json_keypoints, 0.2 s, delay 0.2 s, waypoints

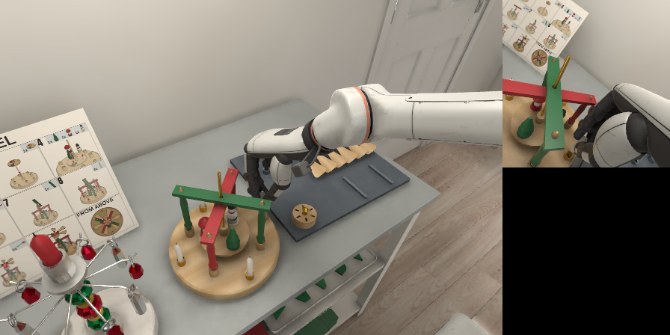R 568 134 125, 2 10 -100, 97 24 4, 0, tips 21 53 176, 34 75 179, 9 74 178, -14 59 84, -31 58 75. Base. Camera 188 417 644, 61 -40 -68, -55 -84 1
{"arm": {"points": [565.8, 122.3, 244.2, 558.0, 131.4, 124.3, 577.7, 136.3, 125.1], "thumb": [21.4, 53.1, 176.4], "index": [34.2, 75.0, 178.6], "middle": [8.5, 74.5, 177.6], "ring": [-13.8, 59.1, 83.6], "little": [-30.8, 58.2, 75.4]}, "base": [0.0, 0.0, 0.000]}

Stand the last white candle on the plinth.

{"arm": {"points": [563.6, 119.0, 235.8, 555.3, 128.2, 116.0, 575.6, 133.3, 116.8], "thumb": [22.3, 57.6, 175.2], "index": [32.8, 70.4, 176.5], "middle": [8.5, 73.1, 176.8], "ring": [-13.9, 59.1, 83.7], "little": [-30.3, 58.3, 75.4]}, "base": [0.0, -0.1, 0.001]}
